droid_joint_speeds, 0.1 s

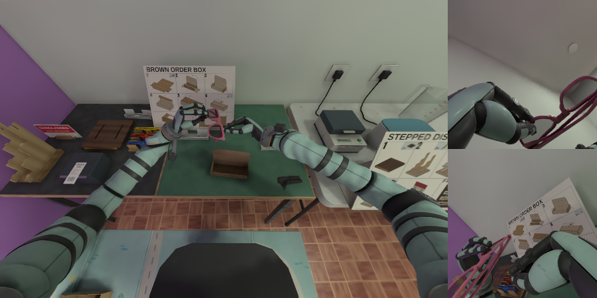R joints 43 47 -45 107 98 -15 56, 496 -11 976, -17 98 -7, 98 17 -6, 0, tips 11 35 103, 19 42 105, 4 41 105. L joints 36 30 -27 85 -21 61 53, 517 56 1018, 19 -98 4, -11 -6 -99, 0, tips 13 -34 104, 18 -44 106, 3 -45 105. Torso joints 219. Base. Head 0 45. Camera 152 -2 1339, 59 0 -81, 0 -100 0

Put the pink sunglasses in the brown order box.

[-0.02, 0.02, 0.03, 0.01, 0.06, -0.03, -0.04, 1.00, 0.000, 0.000, 0.000, 0.000, 0.000, 0.000, 0.000, 0.000, 0.000, 0.00, 0.00, 0.00, 0.00, 0.00, 0.00, 0.00, 0.99, 0.000, 0.000, 0.000, 0.000, 0.000, 0.000, 0.000, 0.000, 0.000, 0.000, 0.000, 0.000, 0.00, 0.00, 0.00]
